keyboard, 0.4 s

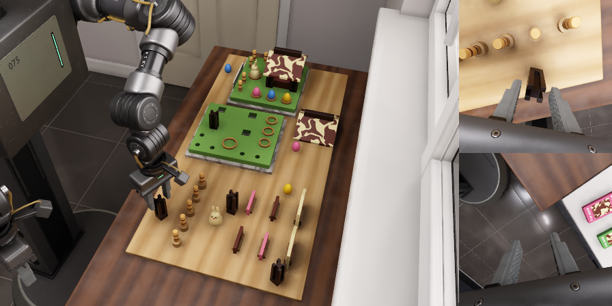R -395 796 442, 0 100 0, 77 0 -63, 40. L -175 921 712, 0 100 0, -71 0 -71, 40. Camera 1006, 0 73 69, 100 0 0

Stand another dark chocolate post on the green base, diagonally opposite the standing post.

L> f10 x18
